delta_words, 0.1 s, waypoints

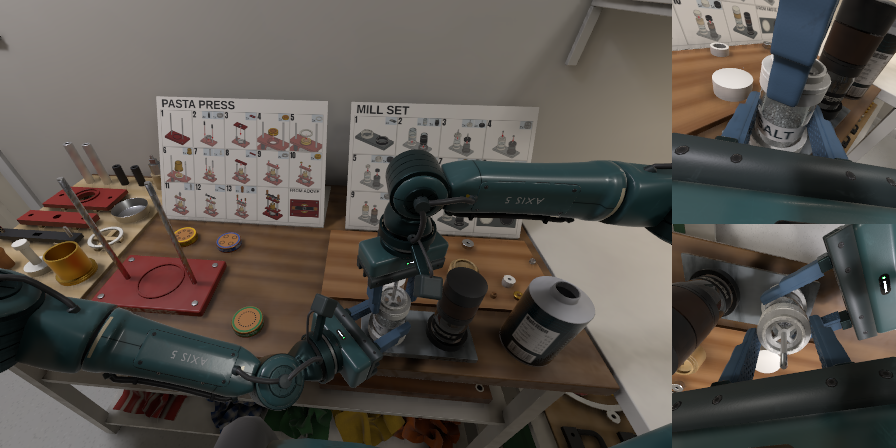R 89 387 283, 0 100 0, -94 0 -34, 55. L 90 438 284, 80 18 57, 58 0 -82, 51. Base. Camera 492, 0 64 77, 100 0 0

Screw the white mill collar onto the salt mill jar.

R right 0 cw 28 close 10 L right 1 ccw 1 close 10 B500499500
